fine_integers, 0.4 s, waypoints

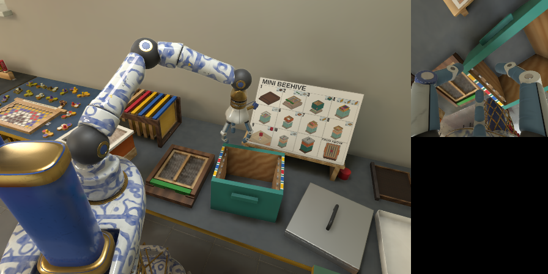R 313 -456 229, 2 1 -100, -100 -6 -2, 64, tips 0 -40 147, 35 20 147, -34 20 147. Base. Camera -516 -320 884, 78 -2 -62, -2 -100 0
31320,-45552,22862,-22771,21384,-167,6397,0,-4018,14663,3467,2004,14689,-3442,1987,14661,0,0,0

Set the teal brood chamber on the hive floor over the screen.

30596,-52218,21050,-19423,24675,-49,6470,0,-3939,14631,3496,2022,14695,-3497,2039,14667,-6,15,2
